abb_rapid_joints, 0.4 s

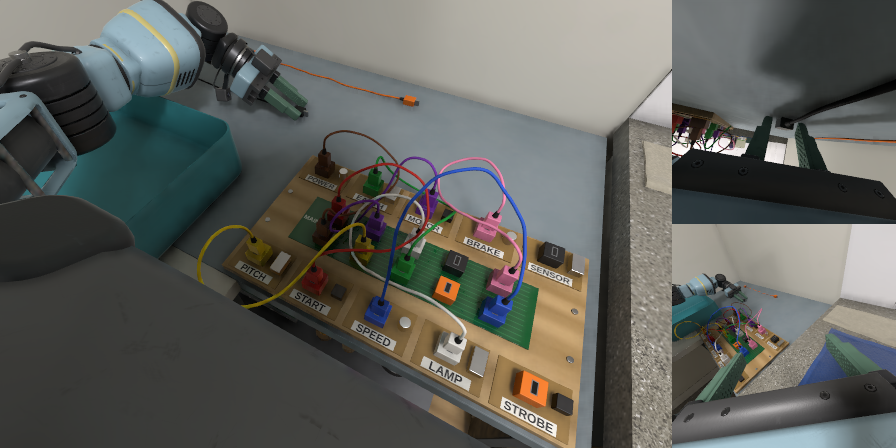R joints 95 110 -56 127 -31 41 -52, 413 -353 1100, 59 70 -40, 77 -64 1, 110. L joints 106 46 -82 40 140 -80 86, 651 369 875, 17 -79 -59, 98 21 1, 33. Torso joints 373. Base. Head 28 55. Camera 190 34 1263, 51 27 -82, 47 -88 0
T_ROB_R: MoveAbsJ [95.3,110.5,-56.2,126.8,-30.7,40.7,-52.2], vmax, fine, tool0;
T_ROB_R: g_MoveTo 110.0;
T_ROB_L: MoveAbsJ [105.8,45.8,-82.2,39.9,139.9,-80.1,86.1], vmax, fine, tool0;
T_ROB_L: g_MoveTo 32.7;
Set_torso [372.8];
Set_base [0.0,0.0,0.0];
Set_head [28.0,55.1];

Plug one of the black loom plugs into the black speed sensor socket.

T_ROB_L: g_MoveTo 0.0;
Set_base [-0.3,0.0,0.0];
